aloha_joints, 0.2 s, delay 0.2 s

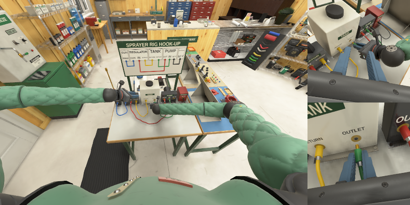R joints 58 30 -97 96 -2 -63 -85, 823 -29 55, 81 6 -58, 7 -100 0, 14. L joints 83 58 -110 124 21 -21 -120, 708 126 291, 55 -65 -52, -76 -65 0, 34. Torso joints 927. Base. Head -1 48. Camera 144 1 834, 66 -2 -75, -2 -100 0
[1.453, 1.018, -1.915, 2.158, 0.361, -0.372, -2.102, 0.30, 1.007, 0.520, -1.700, 1.670, -0.028, -1.092, -1.485, 0.13, 0.927, 0.000, 0.000, 0.000, -0.023, 0.837]

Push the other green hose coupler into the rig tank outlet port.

[1.453, 1.018, -1.915, 2.158, 0.361, -0.372, -2.102, 0.30, 1.011, 0.509, -1.696, 1.639, -0.036, -1.073, -1.485, 0.00, 0.927, 0.000, 0.000, 0.000, -0.023, 0.836]
